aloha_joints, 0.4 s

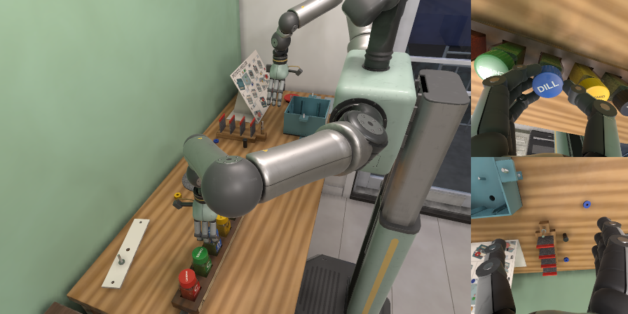R joints -19 129 23 131 -64 26 61, 400 -336 269, 1 0 -100, 0 100 0, 126, tips 0 -75 145, 23 74 147, 0 74 147, -23 74 147. L joints 116 61 -130 121 -70 2 -111, 428 335 117, -1 0 -100, 23 -97 0, 40, tips 0 27 145, 23 -20 146, 0 -30 147, -23 -21 146. Torso joints 786. Base. Camera 93 856 859, 33 -73 -60, -93 -37 -5
[2.033, 1.073, -2.273, 2.111, -1.217, 0.041, -1.937, 0.31, 0.000, 0.027, 0.145, 0.023, -0.020, 0.146, 0.000, -0.030, 0.147, -0.023, -0.021, 0.146, -0.324, 2.245, 0.407, 2.279, -1.123, 0.457, 1.067, 1.00, 0.000, -0.075, 0.145, 0.023, 0.074, 0.147, 0.000, 0.074, 0.147, -0.023, 0.074, 0.147, 0.786, 0.000, 0.000, 0.000]

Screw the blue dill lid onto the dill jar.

[2.038, 1.073, -2.287, 2.118, -1.208, 0.034, -2.756, 0.20, 0.000, 0.016, 0.142, 0.023, -0.019, 0.145, 0.000, -0.015, 0.144, -0.023, -0.020, 0.145, -0.325, 2.247, 0.408, 2.278, -1.122, 0.458, 1.067, 1.00, 0.000, -0.075, 0.145, 0.023, 0.074, 0.147, 0.000, 0.074, 0.147, -0.023, 0.074, 0.147, 0.786, 0.000, 0.000, 0.000]
